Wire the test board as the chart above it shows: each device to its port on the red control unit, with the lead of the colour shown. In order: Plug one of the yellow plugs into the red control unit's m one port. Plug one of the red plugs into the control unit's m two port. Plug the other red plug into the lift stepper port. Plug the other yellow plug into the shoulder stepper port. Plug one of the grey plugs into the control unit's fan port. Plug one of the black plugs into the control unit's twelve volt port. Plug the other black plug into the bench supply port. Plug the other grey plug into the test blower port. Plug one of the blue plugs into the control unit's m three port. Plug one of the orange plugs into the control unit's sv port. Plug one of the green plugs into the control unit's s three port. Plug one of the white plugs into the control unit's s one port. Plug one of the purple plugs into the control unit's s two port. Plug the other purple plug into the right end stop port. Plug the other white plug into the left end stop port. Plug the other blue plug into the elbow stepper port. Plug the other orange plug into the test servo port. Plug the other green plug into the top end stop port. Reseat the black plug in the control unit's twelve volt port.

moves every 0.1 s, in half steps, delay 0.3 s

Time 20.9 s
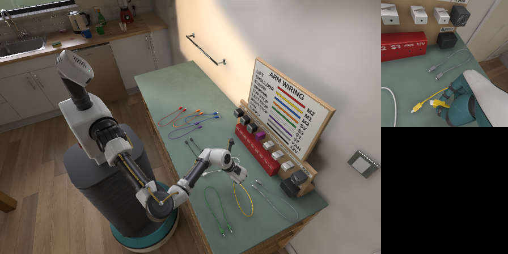C546 R548735383501595532587515453001t516534624i516556626m506545562r489543556l478542551e462690326

R501446503518542458500
R498446504522538457500i506470484
R494444504525536456500
R490444502526534454500
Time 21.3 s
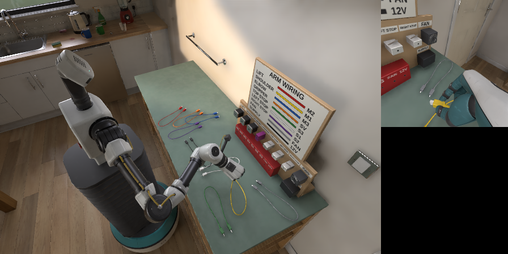C546 R551726383538586533569497427001t516534624i516556626m506545562r489543556l478542551e459699328

R486444503528532453500
R483446504529528452500
R480448502529526452500
R478448501531522452500
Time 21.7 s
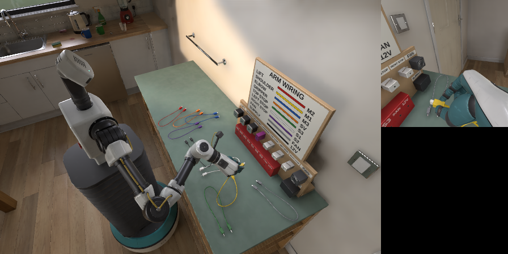C546 R551714383571563532546493411001t517534624i516556626m506545562r489543556l478542551e454711334

R476446501529518456500
R478440501524514463500
R484428502518510473500t502523491i504476489
R490416502511506485500t501515495i503484494
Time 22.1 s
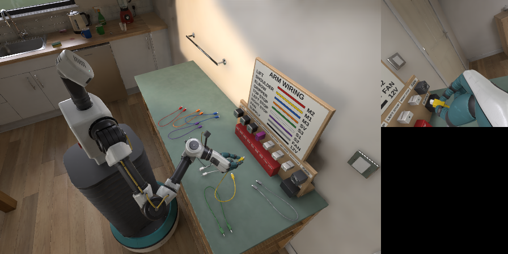C546 R547701383593525526527501404001t517534624i516556626m506545562r489543556l478542551e449720340

R497408503t501514495i502485494
R499402502t501514496
R499400502
R498402504
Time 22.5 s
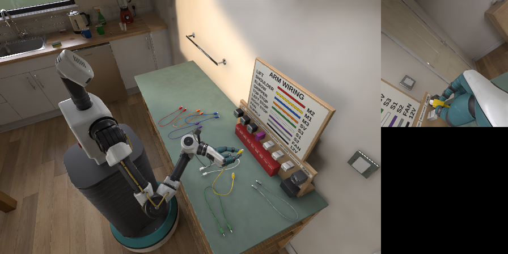C546 R545684383597511523522506403001t516534624i517556626m506545562r489543556l478542551e454718342

R498402504
R498404504
R498406504499500497500
R498410506
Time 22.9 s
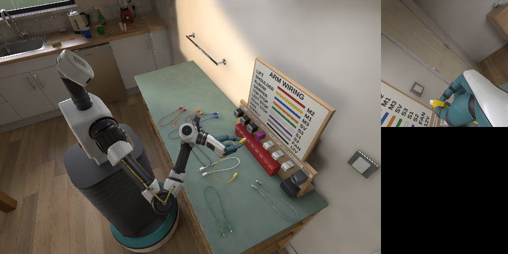C546 R545667383597511523523506403002t516533625i516556626m506545562r489543556l478542551e465710345

R497410503
R497412503
R497412503
R498414504
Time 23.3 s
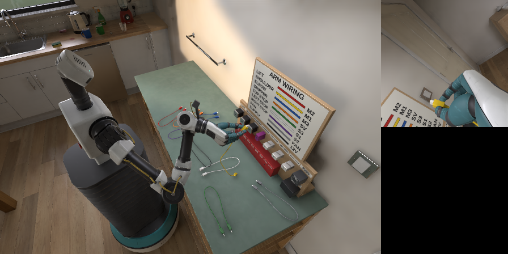C546 R545648383597510523523506403002t516533625i516556626m506545562r489543556l478542551e475707359

R497418503
R497432503
R495452502
R496472500
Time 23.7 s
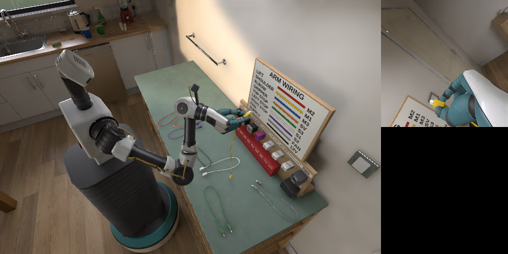C546 R545631383597510523523505403002t516533625i516556626m506545562r489543556l478542551e485700378

R496486500
hold
hold
hold
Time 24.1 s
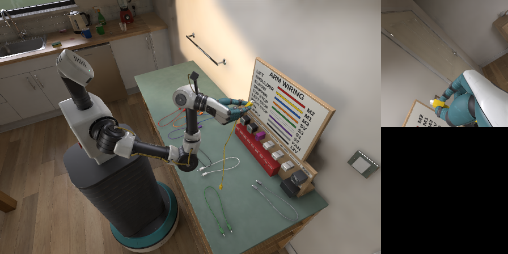C546 R545623383597510523523505403002t516533625i516556626m506545562r489543556l478542551e488695384

hold
hold
R495496502
hold
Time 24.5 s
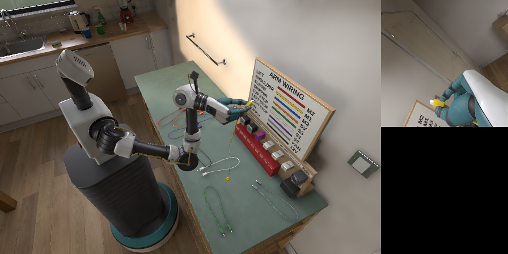C546 R545623383597510523523505403002t516533625i516556626m506545562r489543556l478542551e488695384

hold
hold
hold
hold
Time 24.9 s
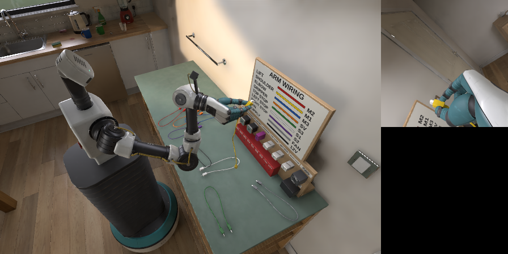C546 R545623383597510523523505403002t516533625i516556626m506545562r489543556l478542551e488695384

hold
hold
hold
hold
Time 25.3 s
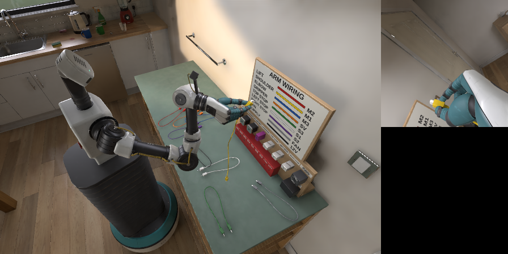C546 R545623383597510523523505403002t516533625i516556626m506545562r489543556l478542551e488695384

hold
hold
hold
hold
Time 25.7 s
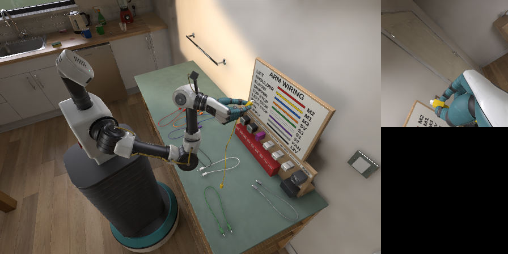C546 R545623383597510523523505403002t516533625i516556626m506545562r489543556l478542551e488695384

hold
hold
hold
hold
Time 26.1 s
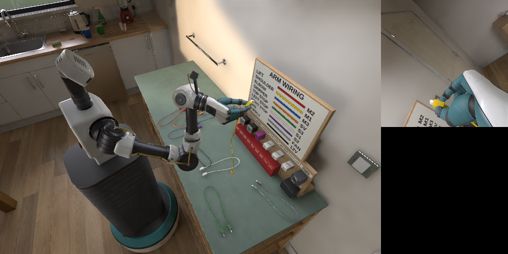C546 R545623383597510523523505403002t516533625i516556626m506545562r489543556l478542551e488695384

hold
Rt502516495i503486495
hold
hold
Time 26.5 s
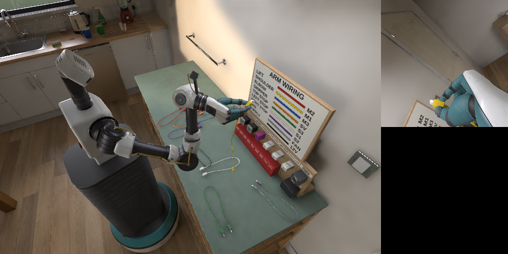C546 R545623383597510523523505403002t516533625i516556626m506545562r489543556l478542551e488695384

hold
hold
hold
hold
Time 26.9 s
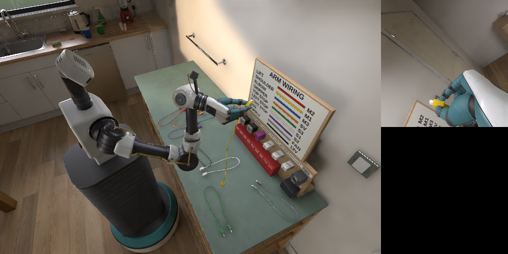C546 R545623383597510523523505403001t516534625i518556626m506545562r489543556l478542551e488695384

hold
hold
hold
hold
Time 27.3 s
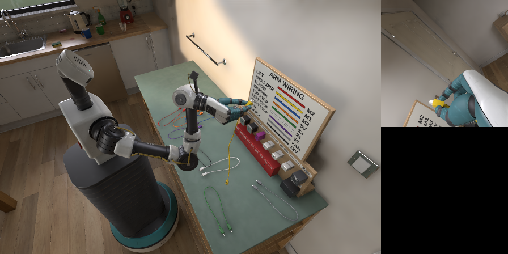C546 R545623383597510523523505403001t516534625i518556626m506545562r489543556l478542551e488695384

hold
hold
hold
hold
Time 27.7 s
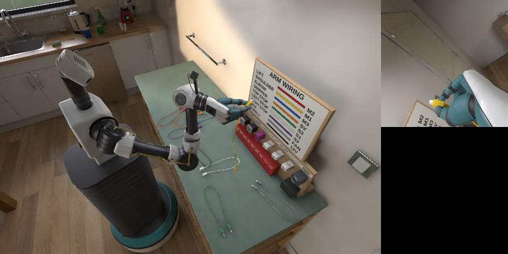C546 R545623383597510523523505403001t516534625i518556626m506545562r489543556l478542551e488695384

Rt503515495i501485494
B502504506
B506514520
B511527537
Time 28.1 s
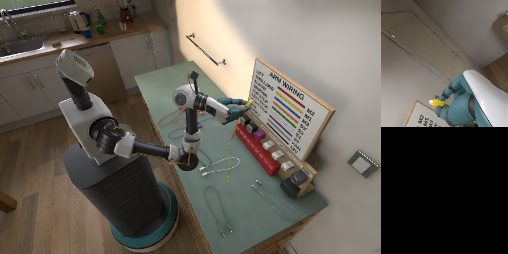C546 R545623383597510523523505403001t516534625i518556626m506545562r489543556l478542551e488695384

B514537551
B516542557
B515540555
B513532544
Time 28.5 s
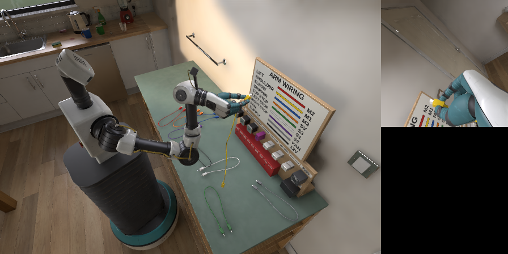C546 R545623402595510531530506405002t517534625i517556626m506545562r489543556l478542551e487695408

B508519528
hold
hold
hold
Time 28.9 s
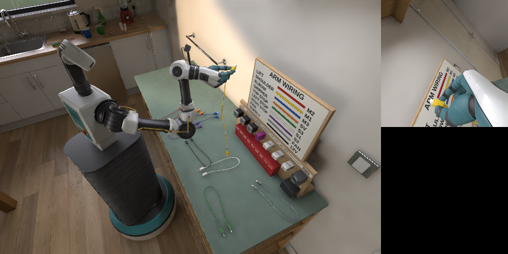C546 R539622447589510544544505410002t517534625i517556626m506545562r489543556l478542551e484695433

hold
hold
hold
R495494502500500500500
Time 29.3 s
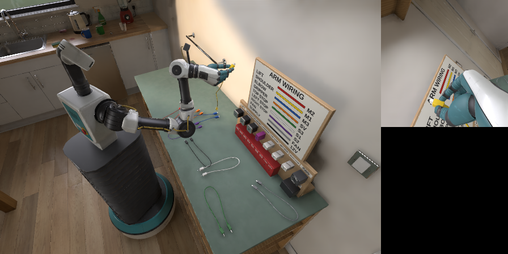C546 R540623445589510545545506411002t518534625i517556626m506545562r489543556l478542551e483695434

hold
hold
hold
hold
